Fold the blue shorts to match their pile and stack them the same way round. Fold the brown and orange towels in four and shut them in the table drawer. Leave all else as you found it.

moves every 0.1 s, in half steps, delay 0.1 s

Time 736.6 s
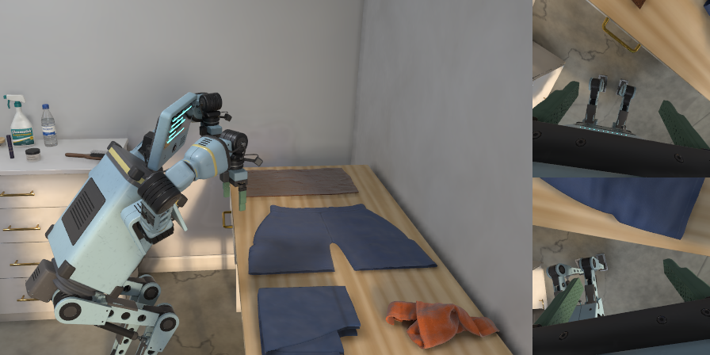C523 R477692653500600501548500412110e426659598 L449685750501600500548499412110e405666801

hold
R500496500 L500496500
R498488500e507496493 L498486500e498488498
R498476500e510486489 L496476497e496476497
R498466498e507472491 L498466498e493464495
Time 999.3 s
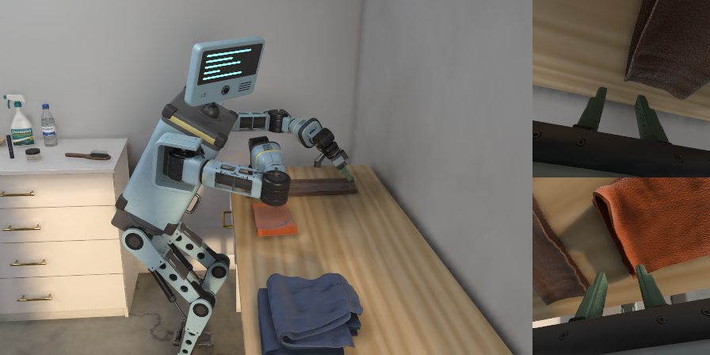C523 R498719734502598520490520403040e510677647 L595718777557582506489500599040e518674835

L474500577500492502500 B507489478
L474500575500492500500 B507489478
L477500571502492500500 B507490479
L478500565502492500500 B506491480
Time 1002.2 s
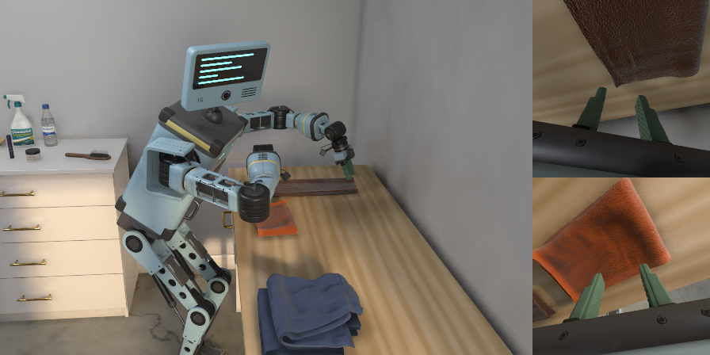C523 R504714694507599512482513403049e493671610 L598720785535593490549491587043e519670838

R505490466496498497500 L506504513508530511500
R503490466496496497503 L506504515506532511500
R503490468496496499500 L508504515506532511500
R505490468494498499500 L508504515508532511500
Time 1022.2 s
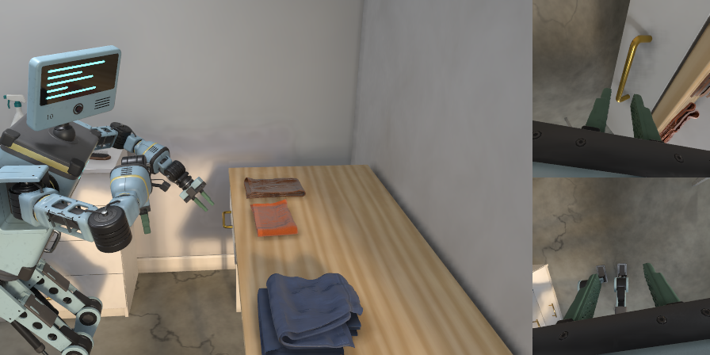C523 R406706633509599505525503403059e402665554 L447752763569570482572431507028e344683801

L545530495
L525520496
L508504499
hold
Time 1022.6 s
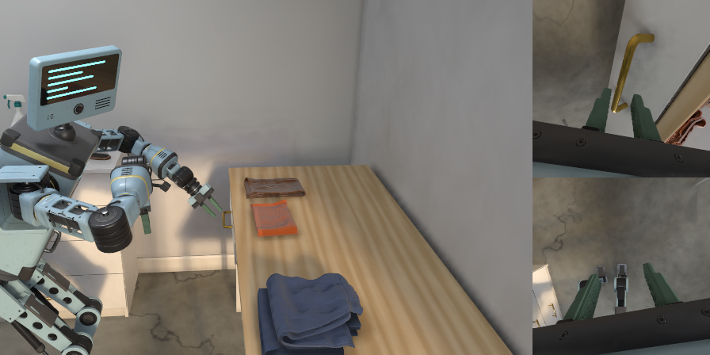C523 R406706633509599505525503403059e402665554 L454756762569570482572431507028e350686798

hold
L506508499
L513518496
L515522494
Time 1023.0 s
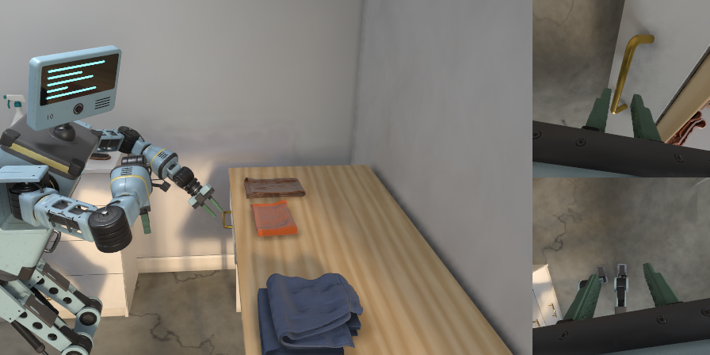C523 R406706633509599505525503403059e402665554 L455757762569570482572431507028e352687797

L515520496
L517520497
L519520495500500500497
L521520495
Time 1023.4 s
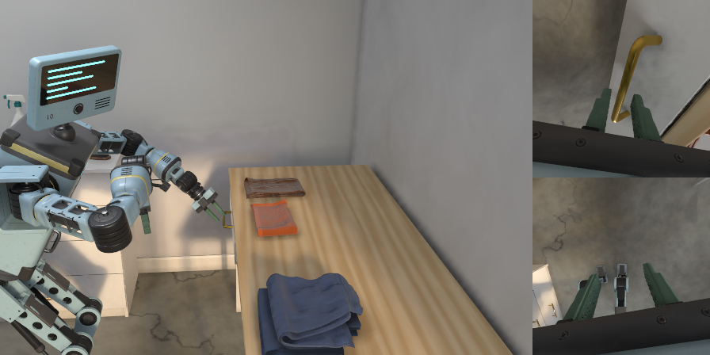C523 R406706633509599505525503403059e402665554 L459762761569570482572431507025e355689794

L519518495
L511510496
hold
L500500500
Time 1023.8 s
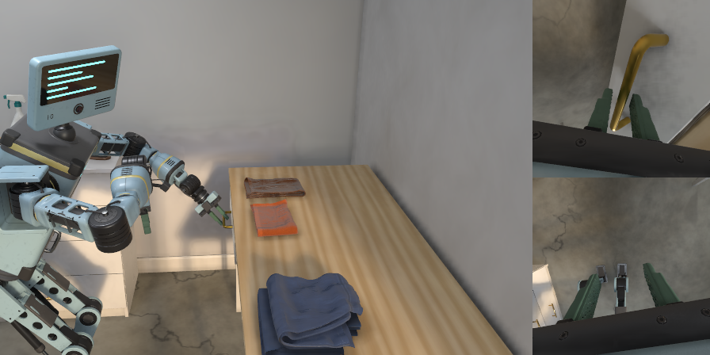C523 R406706633509599505525503403059e402665554 L461764760569570482572431507025e358691792

hold
hold
hold
L500500500500500500475
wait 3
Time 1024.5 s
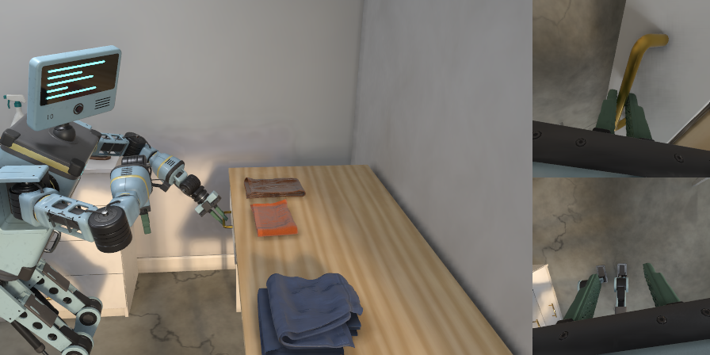C523 R406706633509599505525503403059e402665554 L461764760569570482572431507012e358691792

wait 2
L492502501
L484502500
L476502498500500500500
L472502498
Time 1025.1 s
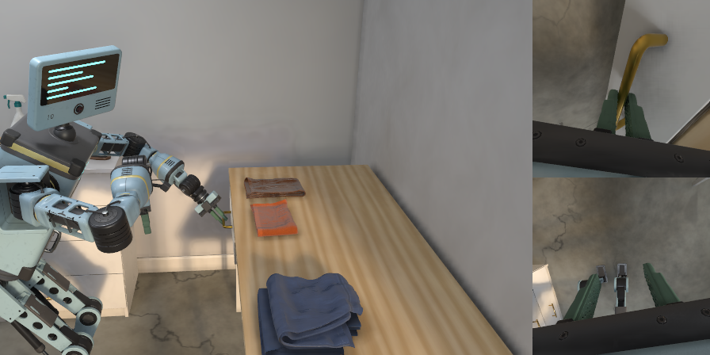C523 R406706633509600505525503403059e402665554 L460764760570570483571430507012e356691793

L460502496
L448502496
L440502495
L440500495
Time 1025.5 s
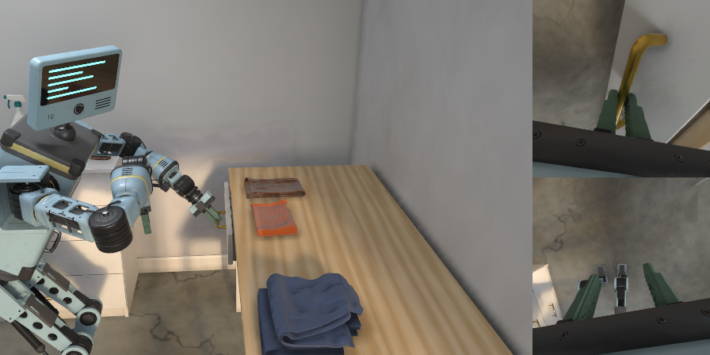C523 R406706633509599505525503403059e402665554 L452764759570569483571430507012e349692796

L440500495
L440500495
L440500495
L440500495
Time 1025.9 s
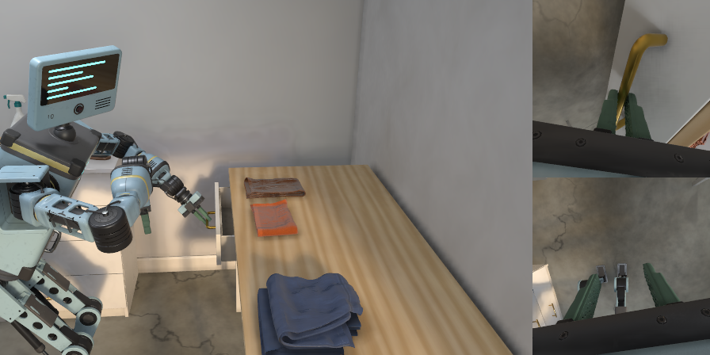C523 R406706633509600505525503403059e402665554 L441764758570569483571430507012e340692800

L440500495
L440500493e463482515
L440500493
L440500493
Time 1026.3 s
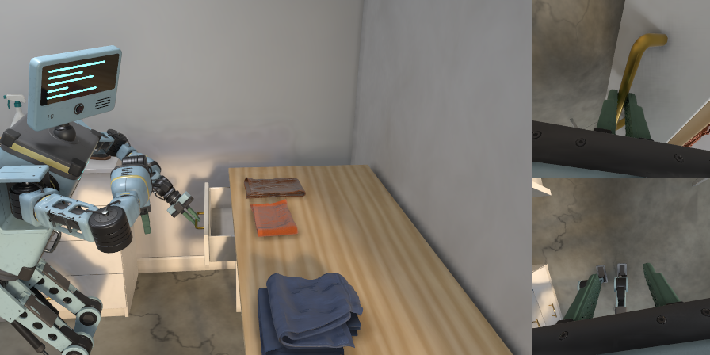C523 R406706633509599505525503403059e402665554 L429764757570569483571430507012e332689802

L444500493
L450500494e459500506
L454500495e451512502
L454500495e449514500
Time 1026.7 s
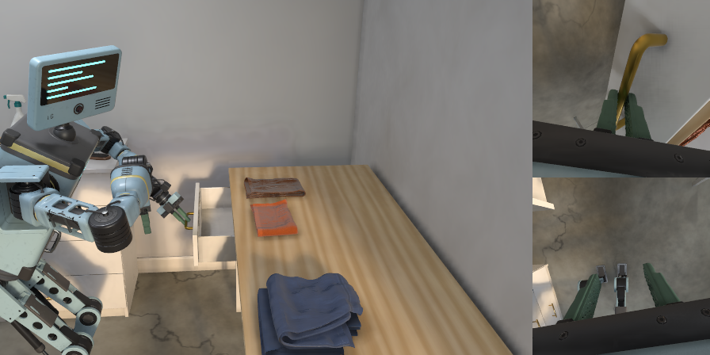C523 R406706633509600505525503403059e402665554 L419764756570569483571430507012e323690804

L454500495e450512498
L464500496e462506498
hold
hold
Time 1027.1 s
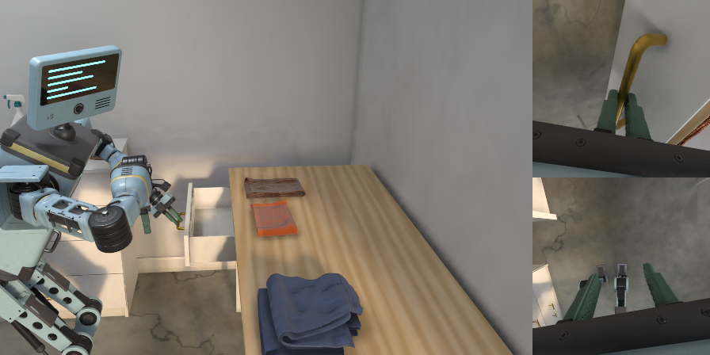C523 R406706633509599505525503403059e402665554 L412764755570569483571430507012e316692803

L492500499498500502504
L480500497e482502499
L466500495e464508496
L459500494e454510495
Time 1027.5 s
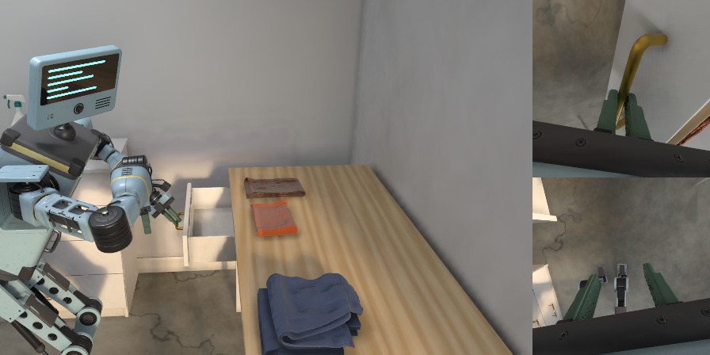C523 R406706633509600505525503403059e402665554 L410764755570570483571430507012e312693803

L459500494e455508493
L460500494e455506493
L462500494e457506491
L460500494e453508489
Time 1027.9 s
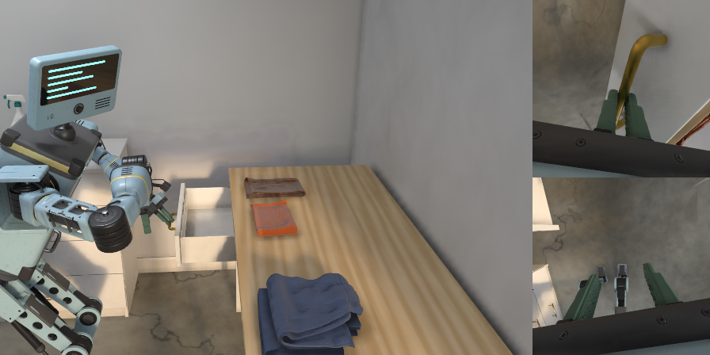C523 R406706633509599505525503403059e402665554 L403764754570569483571430507012e303695801

L460500496e455504489
L460498496e455502489
L460498496500500500500e455500487
L460498496e458500485
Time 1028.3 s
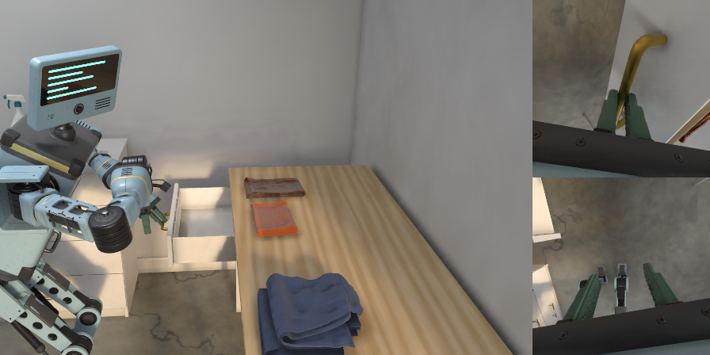C523 R406706633509600505525503403059e402665554 L395764753570570482571430507012e294696798

L464498496e460500486
L476498496e475500490
Le490498496
hold
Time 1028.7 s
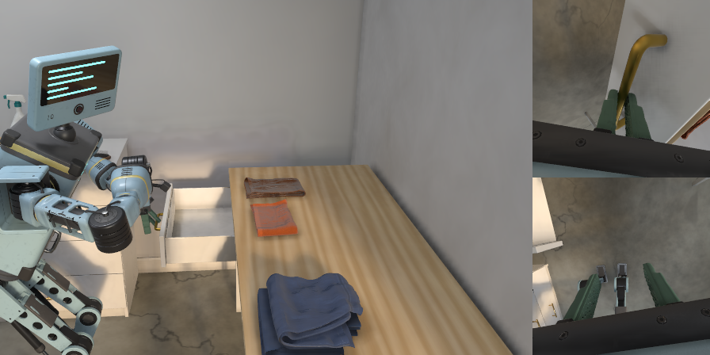C523 R406706633509599505525503403059e402665554 L390764753570569483571430507012e288696796

hold
L486498498
L476500496e475498490
L472500496e470500487
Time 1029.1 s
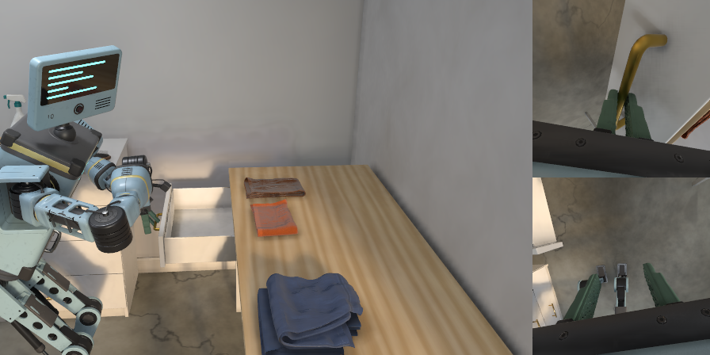C523 R406706633509600505525503403059e402665554 L388764753570569483571430507012e286696795

L470500495e470498487
L470500495e470496487
L474500496e474496488
L482498497e483496493
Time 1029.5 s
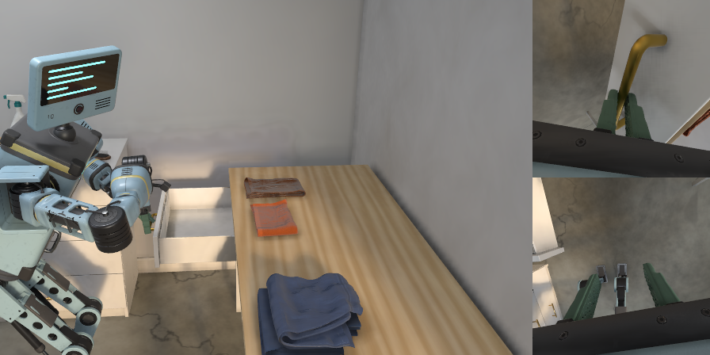C523 R406706633509599505525503403059e402665554 L383764752570569483571430507012e280696793

Le492498497
hold
hold
L486498498
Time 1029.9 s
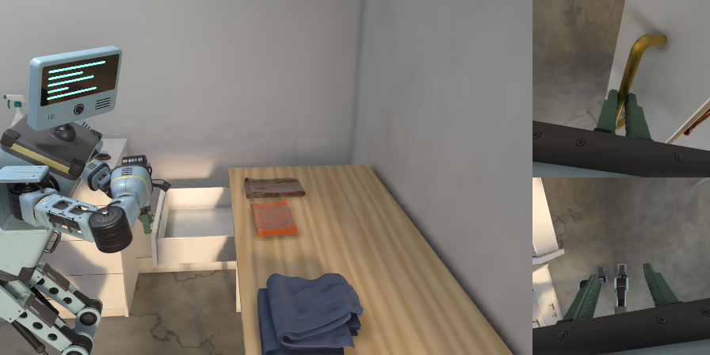C523 R406706633509599505525503403059e402665554 L382764752570569483571430507012e279696792

L476498496
L472498496e470494485
L472498496e469496481
L472498496e469496481
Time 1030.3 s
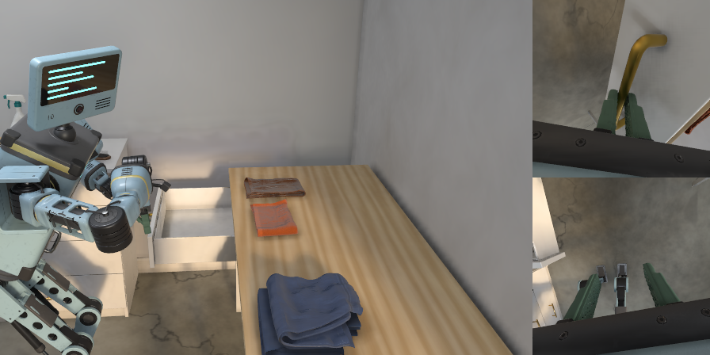C523 R406706633509599505525503403059e402665554 L378764752570569483571430507012e274695790

L472498496e472494484
L480498497e481494489
Le493496495
hold
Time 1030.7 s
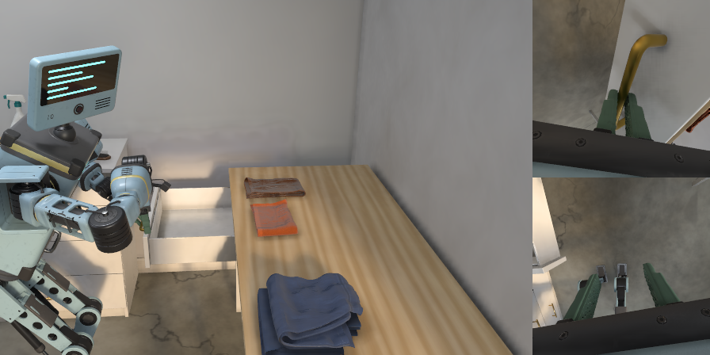C523 R406706633509599505525503403059e402665554 L375764751570569483571430507012e271694787

hold
L498498498500500502515
Le497506495
hold
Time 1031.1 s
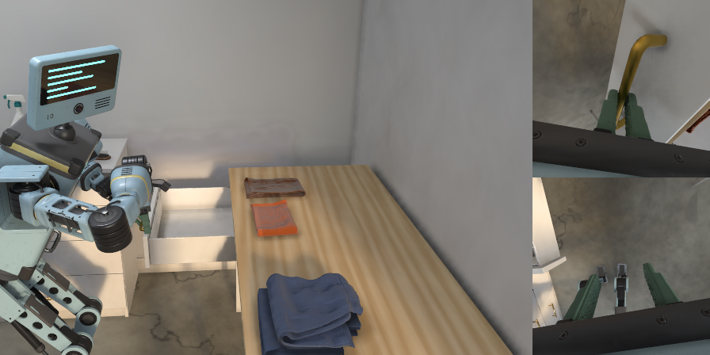C523 R406706633509599505525503403059e402665554 L374764751569570483572431507026e270695787

hold
L502500500
hold
hold
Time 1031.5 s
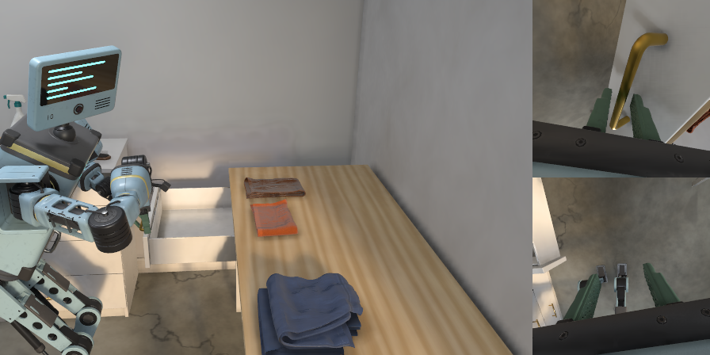C523 R406706633509599505525503403059e402665554 L375764751569570483572431507027e270695787

hold
L491490503e485494492
L481482505e472484485
L477478505e468480483
L479480505e470482483
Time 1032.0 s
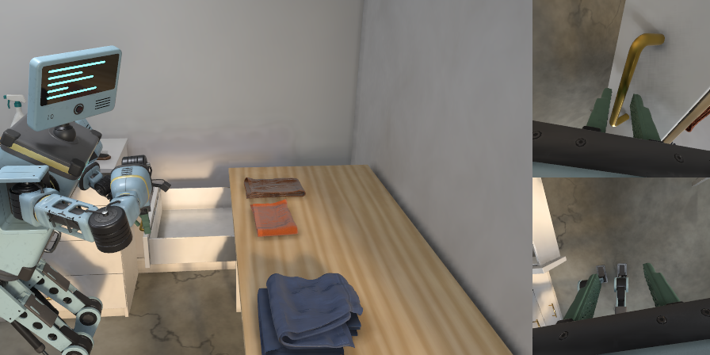C523 R406706633509599505525503403059e402665554 L372762752569570482572431507027e266693784

L487488504e480488489
hold
hold
hold
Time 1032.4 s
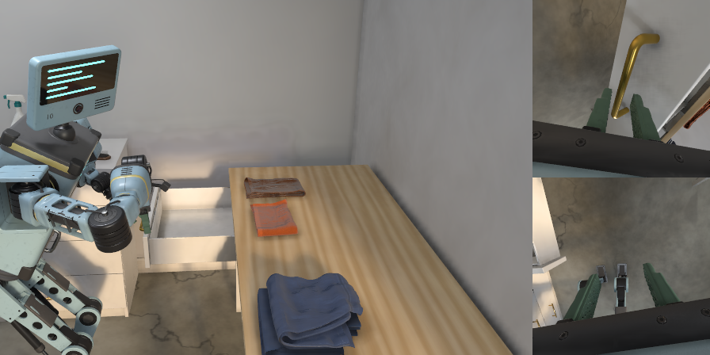C523 R406706633509599505525503403059e402665554 L370760752569570482572431507027e263691783

hold
R500490500e500504502 L502492500e493502493
R500476500e499500504 L502476500500500498500e487498482
R500462500500500498500e497488506 L502462500e483490477
R500450500e495476507 L502450500e485482479
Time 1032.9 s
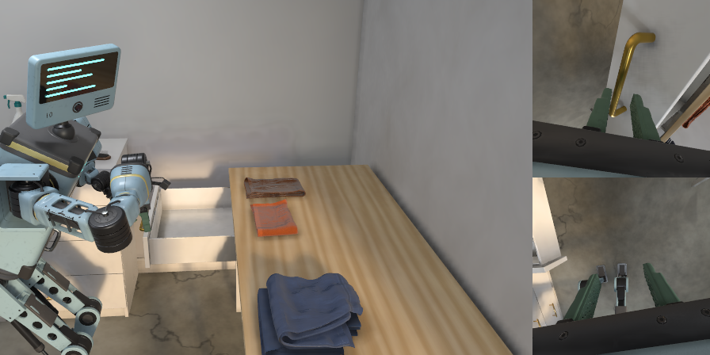C523 R406702633509599505525503403059e401664555 L370756753570569483571430507027e261690780

R500440500e495466507 L502442500500500498500e485476481
R500450500e493466505 L502452498e488478486
R500460500500500498500e490468502 L502460498e494480489
R500456500e488462502 L502456500e494478489
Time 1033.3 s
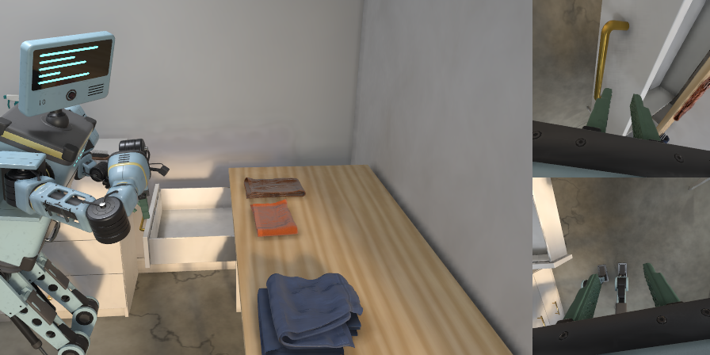C523 R406690633510599505525503403059e400657556 L371745752571568483570429507027e259686777

R500456500e486460502 L500456500e492478489
R498458500e484460501 L500458500e493478491
R498460500e482462501 L500460500500500500500e493480491
R500460500e479464503 L500460500e493482491
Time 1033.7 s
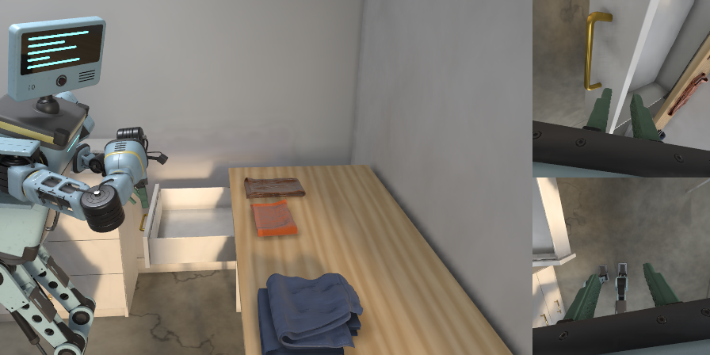C523 R406680633511599505525503403059e396648556 L371735752571568483570429507027e257681774

R500464500e477466505 L498464500e493484491
R500474500500500502500e473472504 L496472499500500502500e493488491
R500490500499500504500e475486504 L494488499499500504500e496494489
R500504500499500504500e485504504 L494502499499500504500e497500491
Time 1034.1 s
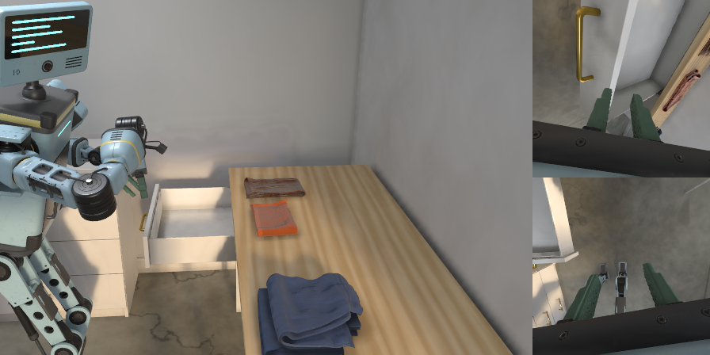C523 R406673633510599505525503403059e391642557 L371728752571568483570429507027e256678772

Le499502496
R500502500
hold
hold
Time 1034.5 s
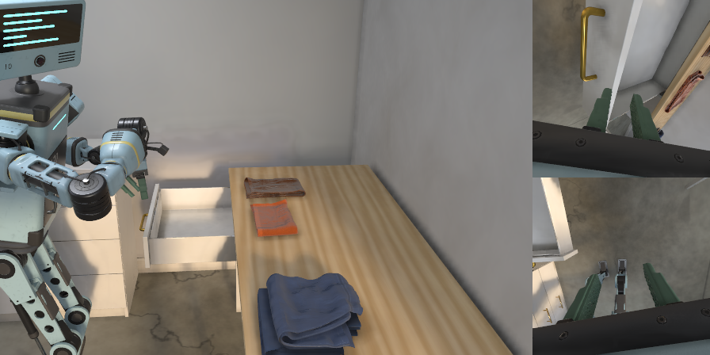C523 R406675633508600505525503403059e390643558 L370729752570570483572431507027e256679772

R531516509500506498500e507488505 L536490500505496507505
R562538520499514496503e513492518 L571484497510492516510
R577548524499518496500e516508529 L589480498511490520500
R577544524501518496500 L589478500511490518504
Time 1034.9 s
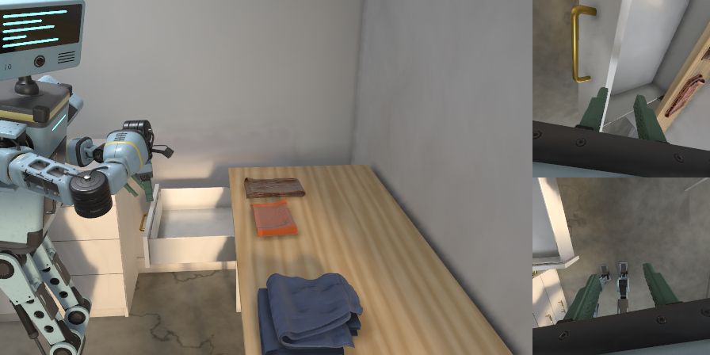C523 R414680636510599504519502402062e392643561 L379727752565575488576436507037e271689774

R574546522501516496500 L585480497511492518500
R573544524499516494500 L584478495511492518504
R575546524499516494500 L585478497511490518500e641526492
R573546524501516494500 L584480493511492520503e637520477
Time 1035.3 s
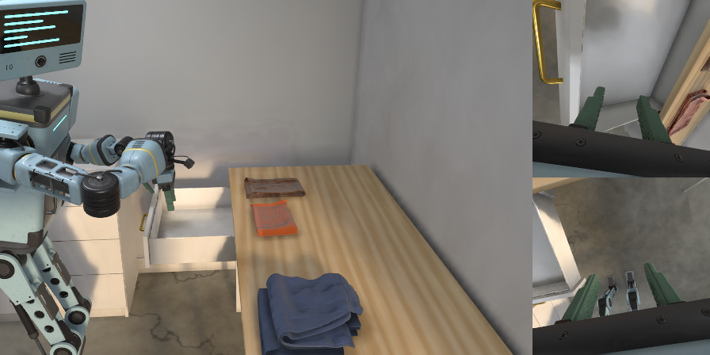C523 R430690641513599502506501400062e395647570 L398722751554584499584446508045e301697775

R562538516499508494500 L574486469507496519500
R551526508495500495500 L564490443501498516503e612502471
R546526503493496495500 L557498432498500516500e605482486
R548522503493496495503 L557498434498500516503e604466496
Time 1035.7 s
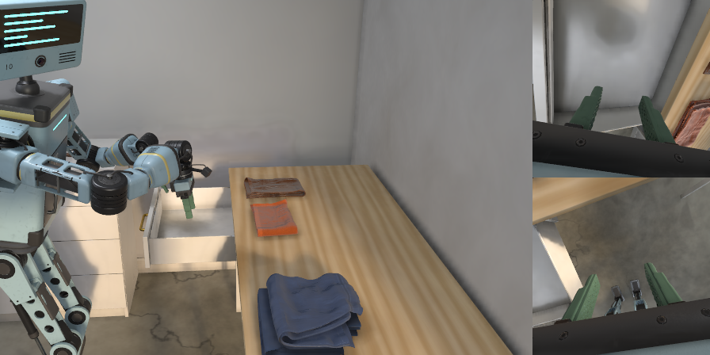C523 R443699644516599499502498400062e397649578 L413721743541591504591459509051e327697769

R548520505493494495500 L557498436498500516500e603458492
R546524505492494497500 L555500434497500518500e600454483
R548524503495496495500 L555498434498500516500e597452475
R548522503495496495500 L557496434498500516505e591456460
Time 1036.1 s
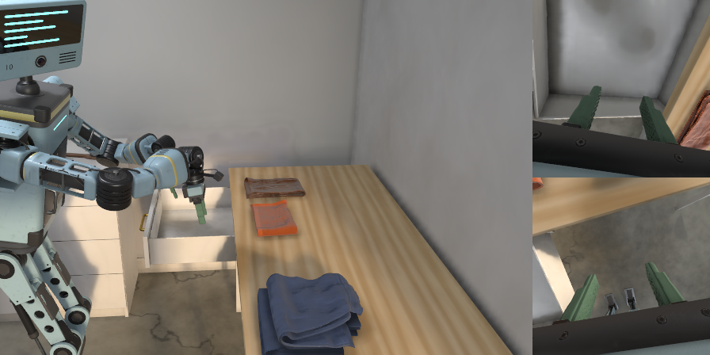C523 R454704645519598494506493400065e399649586 L425721729529596503595471510054e349687766

R546526503493496495500 L557498434497502518500e584466440
R546522505493496495500 L557496434498502516503e576470427
R548524505492496497500 L555500432498500516500e574458429
R544522505494494497500 L552498437498500516500e568454430
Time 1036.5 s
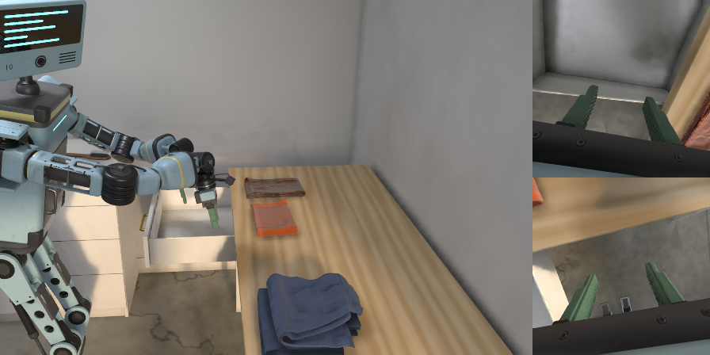C523 R464709646522597490508488401065e399650597 L438720715516599502598484510062e366679752

R526514502496496497500 L534498463
L510500487500500502500
hold
R500496502
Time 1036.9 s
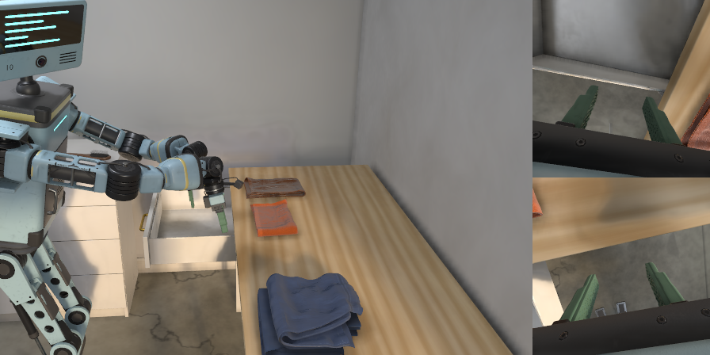C523 R468712646523597488510485402065e399650601 L444720708510599501599490510062e371675745

hold
L502500500
hold
B501501500
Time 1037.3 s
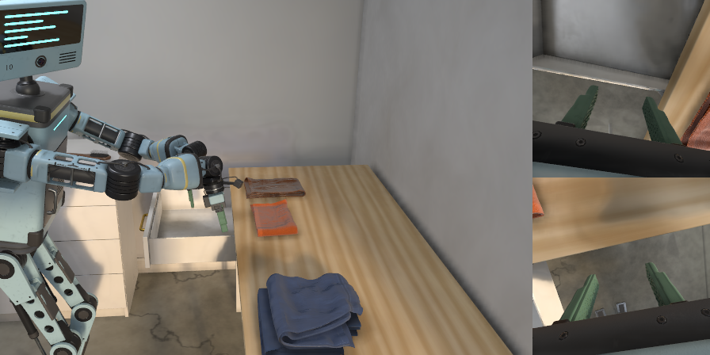C523 R469712647523597488510485402065e399650601 L444720708511599501599489510062e371675746

B503504500
B506508500
B509513500
B511518500
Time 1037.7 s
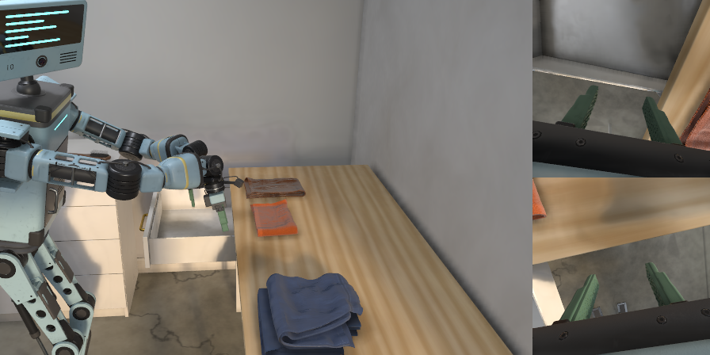C523 R470712649523597488510486402065e401650605 L445720710511599501599489510062e373675749

B514521499
B517525499
B519528499
B521531500
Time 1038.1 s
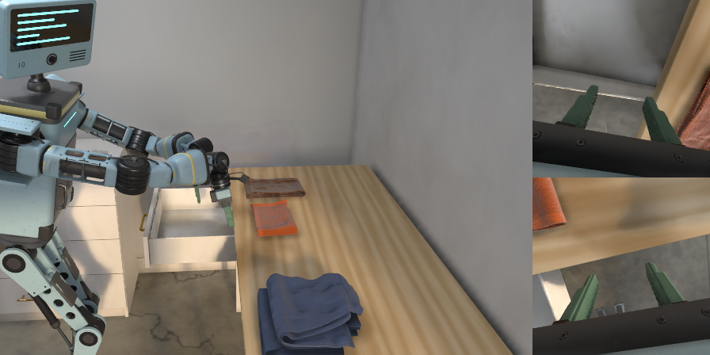C523 R475712659523597488510486402065e407650616 L450720720511599501599489510062e379675760

B523533500
B524535499
B525536499
B526538499
